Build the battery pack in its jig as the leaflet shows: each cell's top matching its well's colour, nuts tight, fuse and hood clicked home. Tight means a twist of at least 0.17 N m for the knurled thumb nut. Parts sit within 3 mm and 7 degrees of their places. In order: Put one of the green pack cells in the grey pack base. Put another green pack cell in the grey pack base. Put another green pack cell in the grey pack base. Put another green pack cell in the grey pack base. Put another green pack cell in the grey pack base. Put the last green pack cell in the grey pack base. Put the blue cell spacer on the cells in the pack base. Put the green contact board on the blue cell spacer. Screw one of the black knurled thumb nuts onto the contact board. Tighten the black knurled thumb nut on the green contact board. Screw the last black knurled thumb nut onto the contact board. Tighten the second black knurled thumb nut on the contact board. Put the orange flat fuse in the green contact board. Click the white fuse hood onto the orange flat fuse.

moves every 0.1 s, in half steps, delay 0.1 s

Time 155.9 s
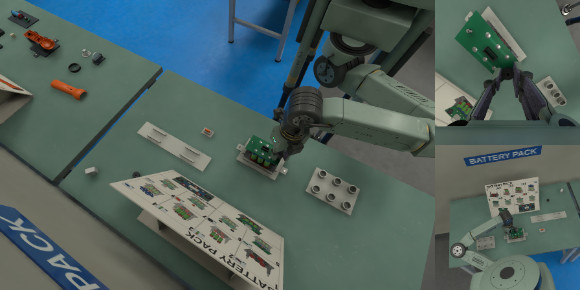C563 R542664325500600501598500519022e630618312

R500500500500624500500e500496500
R500500500500628500500e500500500
R500500500498628499500e502496501
R500500500498628499500
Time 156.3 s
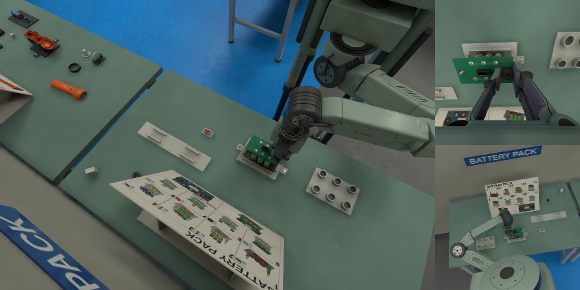C563 R542664325501600500577500436022e629618312

R500500500500626500500e489540485
R500500500500610500510
R500500500499528502508
R500500500499438502500
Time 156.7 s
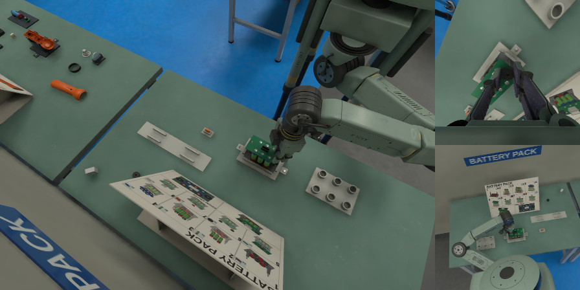C563 R541664325500600500508500400025e628624310

R500500500500386500500e515444520
R500500500500374500500
R501500498500374500500
R501498498500376500500
